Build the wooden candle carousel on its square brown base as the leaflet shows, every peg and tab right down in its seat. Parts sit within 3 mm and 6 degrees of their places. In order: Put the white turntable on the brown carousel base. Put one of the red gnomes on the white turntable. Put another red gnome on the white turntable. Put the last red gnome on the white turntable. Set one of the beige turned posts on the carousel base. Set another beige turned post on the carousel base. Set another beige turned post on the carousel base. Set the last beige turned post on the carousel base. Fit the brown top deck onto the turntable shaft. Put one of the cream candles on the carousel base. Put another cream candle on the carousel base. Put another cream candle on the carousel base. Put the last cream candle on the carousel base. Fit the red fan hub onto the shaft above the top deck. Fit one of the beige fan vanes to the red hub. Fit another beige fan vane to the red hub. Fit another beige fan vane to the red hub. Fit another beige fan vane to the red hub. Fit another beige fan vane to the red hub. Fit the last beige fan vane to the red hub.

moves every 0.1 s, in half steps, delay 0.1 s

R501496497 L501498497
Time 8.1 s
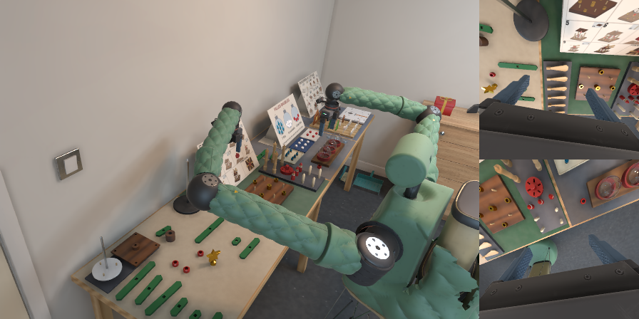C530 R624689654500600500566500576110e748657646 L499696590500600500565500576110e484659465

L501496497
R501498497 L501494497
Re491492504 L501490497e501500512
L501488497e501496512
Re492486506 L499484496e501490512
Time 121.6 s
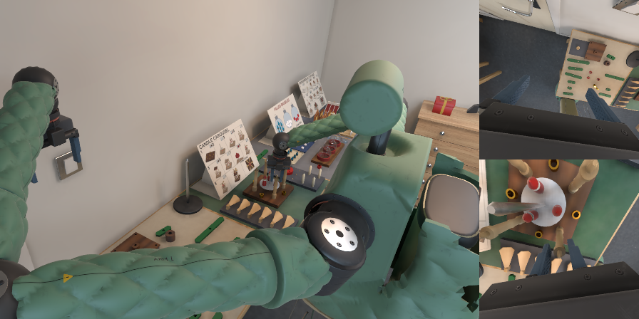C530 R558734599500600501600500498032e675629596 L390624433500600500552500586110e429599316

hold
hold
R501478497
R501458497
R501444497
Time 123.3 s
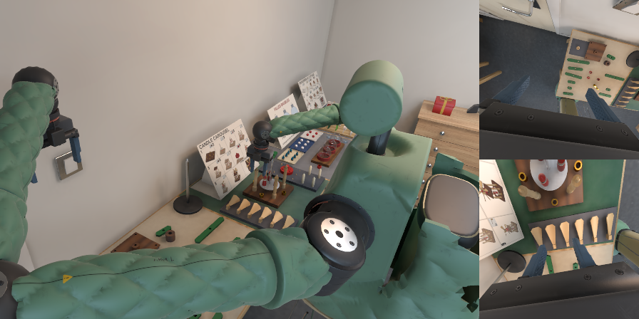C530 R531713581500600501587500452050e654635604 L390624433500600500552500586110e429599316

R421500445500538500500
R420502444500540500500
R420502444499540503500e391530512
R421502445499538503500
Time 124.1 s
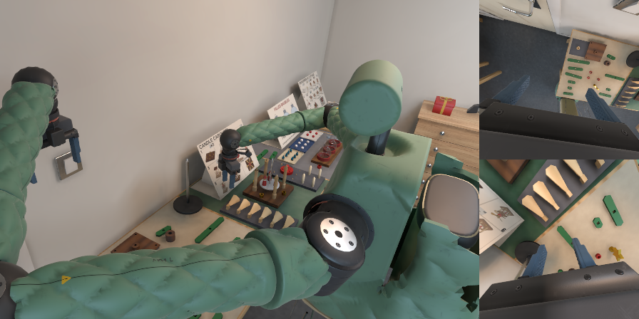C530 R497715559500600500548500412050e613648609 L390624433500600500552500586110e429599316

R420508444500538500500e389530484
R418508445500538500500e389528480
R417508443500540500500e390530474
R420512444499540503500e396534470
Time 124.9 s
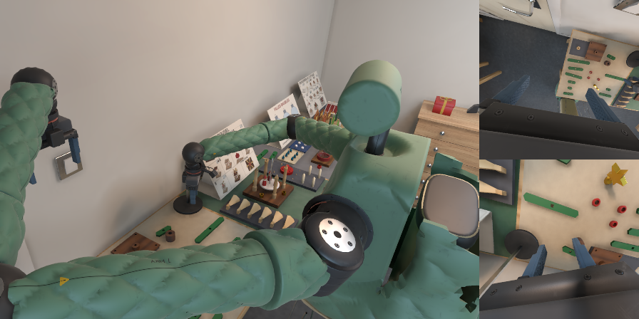C530 R462721536500600500494500400050e572660600 L390624432500600500552500586110e429599315

R421516445499538503500
R422518447499538503500
R421520445501540502500
R422522447500538500500
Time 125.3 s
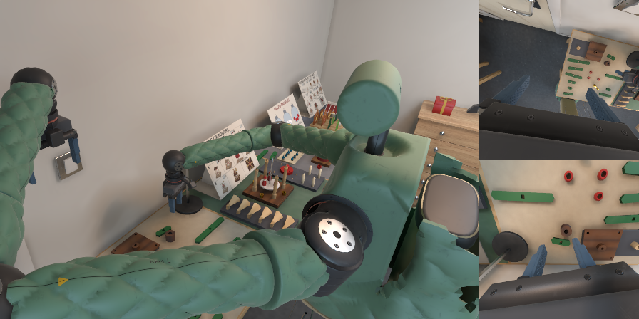C530 R445725525500600500467500406050e554666590 L390624432500600500552500586110e429598315

R421522445501538502500
R424522450501538502500
R426524449499538503500
R434526458499534503500
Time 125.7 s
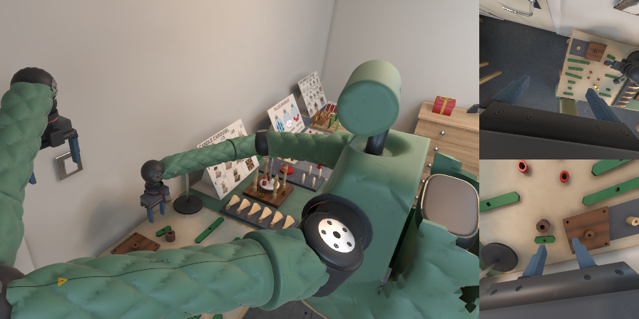C530 R428730514501600500442501419050e537671578 L390624432500600500552500586110e429598315

R441526461499532503500
R451526468501528502500
R462526473501522502500
R468530478500514500500
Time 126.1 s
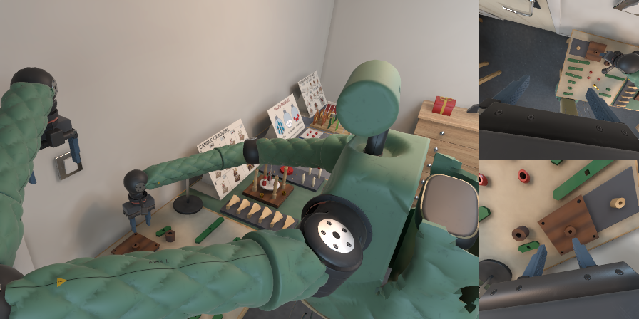C530 R414737505500600500423500436050e525677565 L390624432500600500552500586110e429598316

R477532484
R489536491
R498538497
R501534502
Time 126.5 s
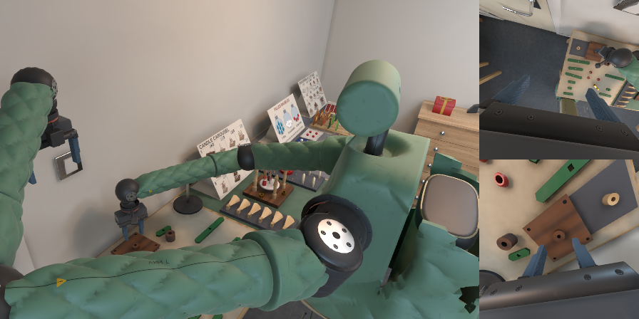C530 R410743502501600500421501439050e522679561 L390624432500600500552500586110e429598316

R503524501
hold
hold
hold
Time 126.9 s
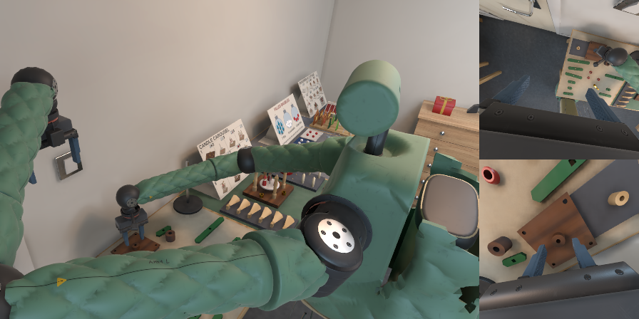C530 R410749502501600500421501439050e522681559 L390624432500600500552500586110e429598316

hold
R503498501
hold
R504498502
R505498504
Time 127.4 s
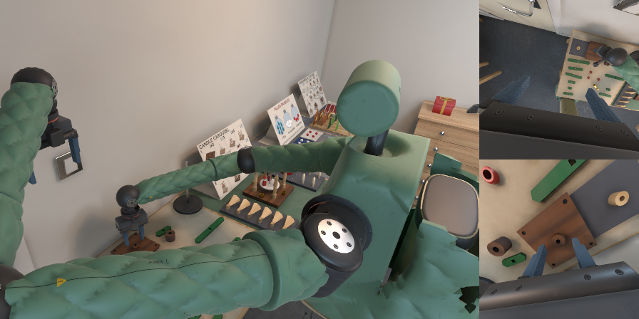C530 R410749502500600500421500439050e522681559 L390624432500600500552500586110e429598316

hold
hold
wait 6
R504512499
R506526501
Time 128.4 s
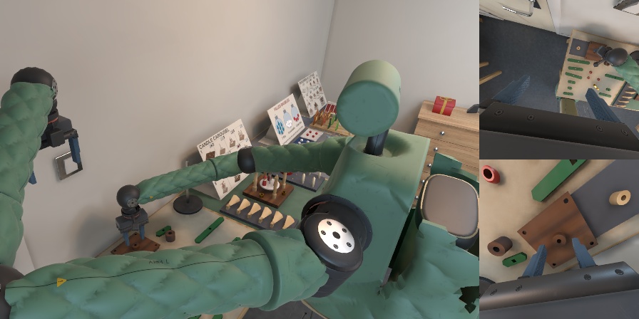C530 R410750502500600500421500439050e523681560 L390624432500600500552500586110e429598316

R506530501
R501524502
R502520499
R502516499
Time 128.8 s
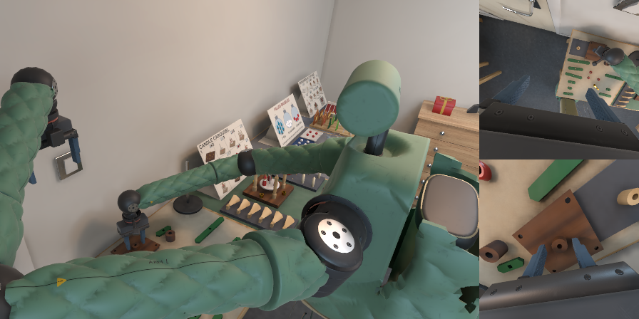C530 R410756502501600500421501439050e523684558 L390624432500600500552500586110e429598316

R503508501
hold
hold
R503496501500500500460
R503496501500500500460
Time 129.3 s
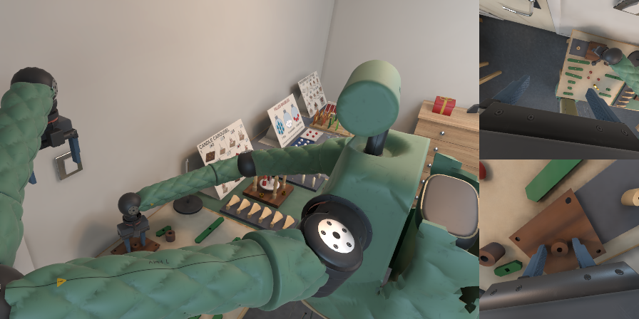C530 R410758502500600500421500439050e523685558 L390624432500600500552500586110e429598316

R503496501500500500460
R503496501500500500460
R503496501500500500490
R503496501500500500490
R503496501498500501490
hold
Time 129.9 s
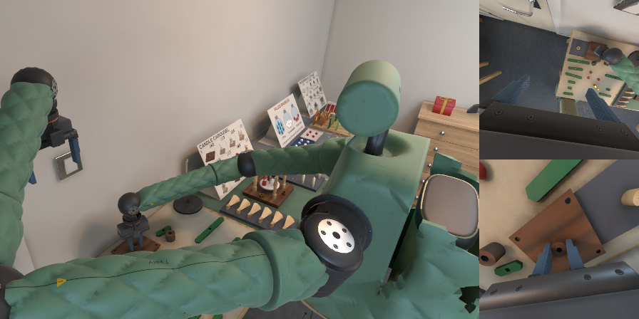C530 R410758502501600500421501439027e523685558 L390624432500600500552500586110e429598316

hold
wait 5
R502496499
hold
hold
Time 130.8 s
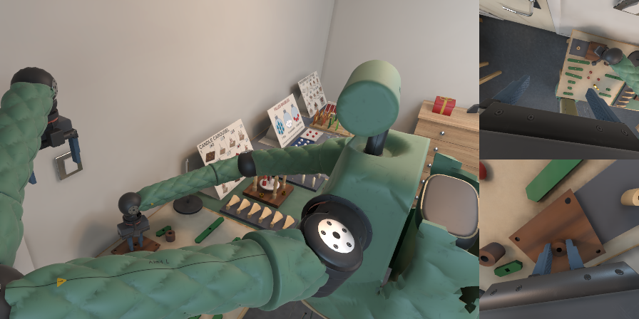C530 R410758502500600500421500439027e523685558 L390624432500600500552500586110e429598316

hold
R503488501
R503480501
R501476502
R503476501
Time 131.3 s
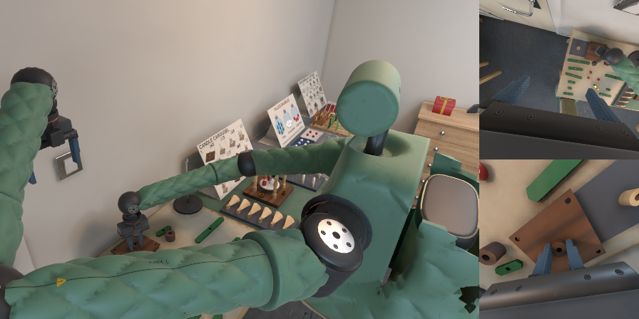C530 R410756502500600500421500439027e523684558 L390624432500600500552500586110e429598316

R503466501
R503454498
R503438501
R503422501
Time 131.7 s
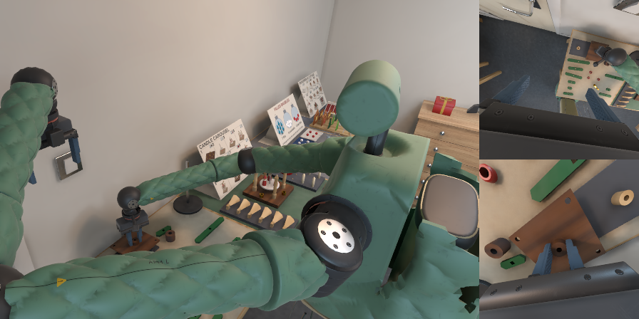C530 R410750502500600500421500439027e523682560 L390624432500600500552500586110e429598316

R503410501
R507412503502502499500
R522420511500506500500
R544438521500512500500
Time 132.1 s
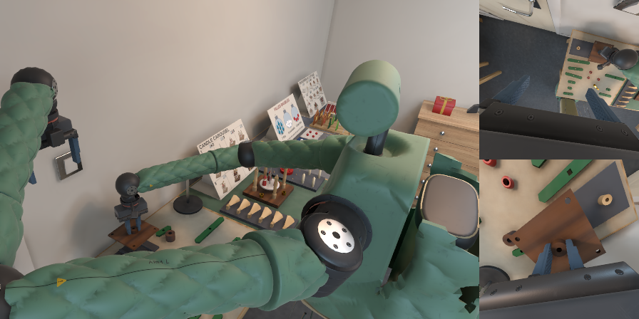C530 R410734502500600500421500439027e522675563 L390624432500600500552500586110e429598316

R570450534500520500500
R590456542500526500500
R605462549499530498500
R606466551499530498500
